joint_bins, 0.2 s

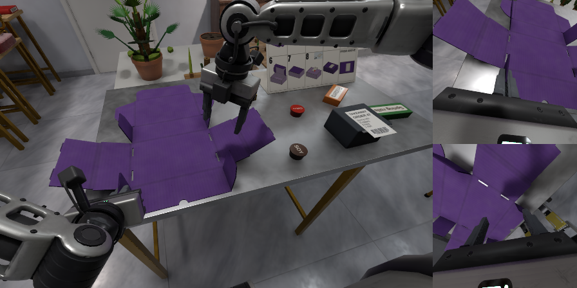R joints 101 40 -99 100 -79 80 -76, 453 -137 141, 1 13 -99, -71 -70 -10, 74. L joints 97 25 -134 140 -163 91 -49, 382 115 55, 79 -1 -61, -2 -100 0, 2. Torso joints 364. Base. Camera 116 -23 438, 66 -20 -73, -28 -96 0

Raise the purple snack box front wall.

129 120 127 132 127 127 164 171 139 137 136 125 153 104 115 0 128 128 128 128
